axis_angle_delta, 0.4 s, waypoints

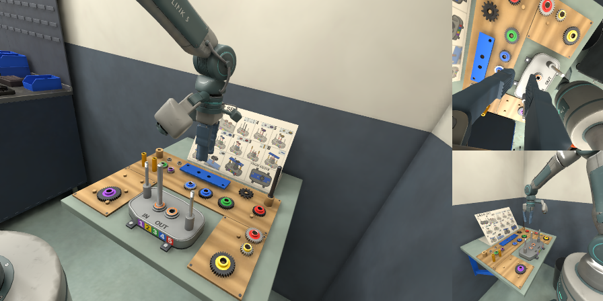R 407 -325 215, 0 0 -100, -97 24 0, 25. Base. Camera -104 -390 503, 89 0 -45, 8 -98 16

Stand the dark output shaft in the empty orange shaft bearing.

position: 5.5 -14.3 -1.3; rotation: -0.95 -0.30 -0.05 0.5
